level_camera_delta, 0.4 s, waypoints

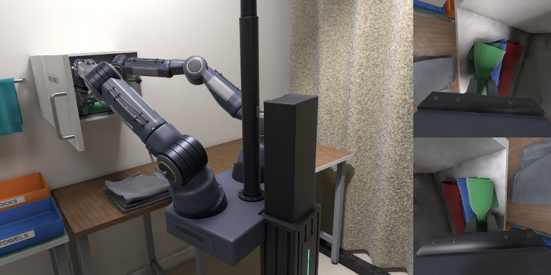R -427 242 1414, -34 80 49, 45 60 -66, 18. L -539 241 1336, -34 80 50, -45 -60 66, 17. Base. Camera 665, -2 28 96, 100 6 0

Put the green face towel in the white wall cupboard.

R495504507500500500498 L495504507500500500498 B500500500
